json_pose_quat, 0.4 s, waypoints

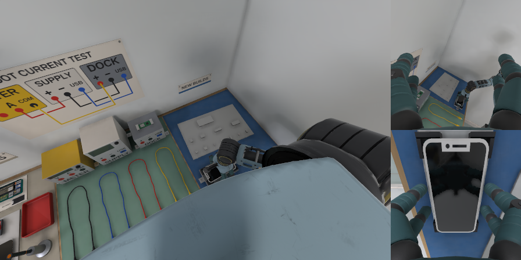R 227 -226 39, 0 -2 -100, 100 1 0, 77, tips 19 -47 131, 19 46 131, -19 46 131, -19 -46 131. L 427 313 673, 25 -96 -7, -88 -26 40, 112, tips 19 66 131, 19 -66 131, -19 -66 131, -19 66 131. Base. Head -28 60. Camera 111 -31 741, 44 -24 -87, -48 -88 0
{"right": {"position": [0.227, -0.226, 0.039], "rotation": [0.006, 0.705, 0.709, -0.005], "gripper": 0.077, "thumb": [0.019, -0.047, 0.131], "index": [0.019, 0.046, 0.131], "middle": [-0.019, 0.046, 0.131], "ring": [-0.019, -0.046, 0.131]}, "left": {"position": [0.427, 0.313, 0.673], "rotation": [0.518, 0.658, -0.319, 0.444], "gripper": 0.112, "thumb": [0.019, 0.066, 0.131], "index": [0.019, -0.066, 0.131], "middle": [-0.019, -0.066, 0.131], "ring": [-0.019, 0.066, 0.131]}, "base": [0.000, 0.000, 0.000], "head": [-0.497, 1.049]}

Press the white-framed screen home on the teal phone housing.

{"right": {"position": [0.226, -0.226, 0.053], "thumb": [0.019, -0.046, 0.131], "index": [0.019, 0.047, 0.131], "ring": [-0.019, -0.047, 0.131]}, "left": {"position": [0.427, 0.312, 0.673]}, "base": [0.000, 0.000, -0.001]}
